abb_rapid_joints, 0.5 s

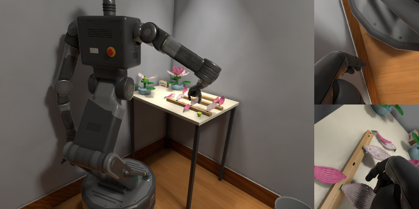R joints -14 63 0 95 97 -59 -76, 329 -417 814, 7 -4 -100, 42 91 0, 38, tips 15 10 125, 15 83 126, 6 43 75, -10 40 66, -22 39 59. L joints -24 13 -30 32 -13 -13 43, -154 288 416, -67 10 -73, -74 -3 67, 96, tips 15 12 123, 21 -106 124, 4 -106 125, -13 -107 122, -28 -104 102. Torso joints 353. Base. Camera -910 -615 1256, 87 33 -36, 37 -93 3
T_ROB_R: MoveAbsJ [-14.3,63.0,0.1,94.9,96.9,-59.4,-75.7], vmax, fine, tool0;
T_ROB_R: g_MoveTo 38.4;
T_ROB_R: Set_thumb [15.2,9.9,124.8];
T_ROB_R: Set_index [15.3,83.3,125.6];
T_ROB_R: Set_middle [6.4,43.3,74.6];
T_ROB_R: Set_ring [-9.9,40.1,65.9];
T_ROB_R: Set_little [-21.8,39.5,59.1];
T_ROB_L: MoveAbsJ [-23.5,13.4,-29.7,32.5,-12.5,-13.0,42.6], vmax, fine, tool0;
T_ROB_L: g_MoveTo 96.0;
T_ROB_L: Set_thumb [15.1,12.0,123.1];
T_ROB_L: Set_index [21.1,-105.7,124.2];
T_ROB_L: Set_middle [4.0,-106.2,125.3];
T_ROB_L: Set_ring [-12.5,-106.9,121.5];
T_ROB_L: Set_little [-28.1,-104.4,102.2];
Set_torso [352.7];
Set_base [0.0,0.0,0.0];

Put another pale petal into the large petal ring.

T_ROB_R: MoveAbsJ [-13.9,62.6,-0.4,94.4,96.6,-59.3,-76.1], vmax, fine, tool0;
T_ROB_R: g_MoveTo 33.1;
T_ROB_R: Set_thumb [15.2,12.9,124.8];
T_ROB_R: Set_index [15.3,78.3,125.6];
T_ROB_R: Set_middle [6.4,43.3,74.7];
T_ROB_R: Set_ring [-9.9,40.0,65.9];
T_ROB_R: Set_little [-21.6,39.5,59.2];
Set_base [0.1,0.1,0.0];
